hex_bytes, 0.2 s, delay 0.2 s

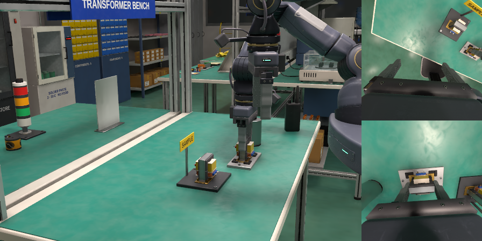R 186 371 1174, 0 100 0, -39 0 -92, 60. L 169 191 861, 0 100 0, 4 0 100, 110. Base. Camera 429, -1 24 97, 100 2 0

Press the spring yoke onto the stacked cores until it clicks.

8008008008008008008C57FC8007FE800800800000800800800
